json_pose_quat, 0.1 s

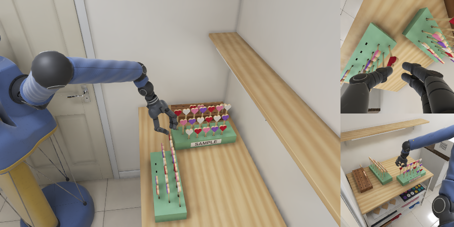R 333 -862 261, 12 -42 -90, 92 -29 26, 22, tips 0 -23 177, 15 21 178, -15 22 178. Base. Camera -531 -1324 1119, 70 37 -61, 47 -88 0
{"arm": {"position": [0.333, -0.862, 0.261], "rotation": [0.213, 0.799, 0.558, -0.074], "gripper": 0.022, "thumb": [0.000, -0.023, 0.177], "index": [0.015, 0.021, 0.178], "middle": [-0.015, 0.022, 0.178]}, "base": [0.000, 0.000, 0.000]}

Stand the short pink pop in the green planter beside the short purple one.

{"arm": {"position": [0.386, -0.860, 0.265], "rotation": [0.202, 0.757, 0.617, -0.074], "thumb": [0.000, -0.022, 0.177], "middle": [-0.015, 0.022, 0.179]}}
